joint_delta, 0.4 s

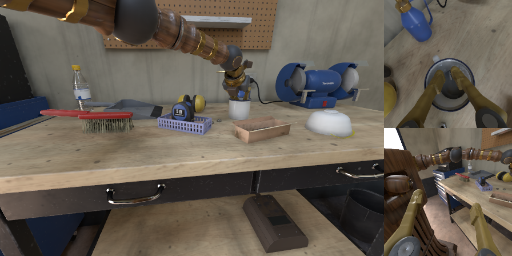R joints 131 18 5 103 -123 86 -125, 402 -97 184, -30 95 -7, 88 25 -41, 100. L joints 96 22 63 41 90 37 33, 782 288 69, 69 5 -72, 7 -100 0, 15. Torso joints 396. Camera 163 57 181, 74 58 -34, 61 -79 -1

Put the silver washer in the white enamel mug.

R500500500501500500500500 L521511496526494511512497
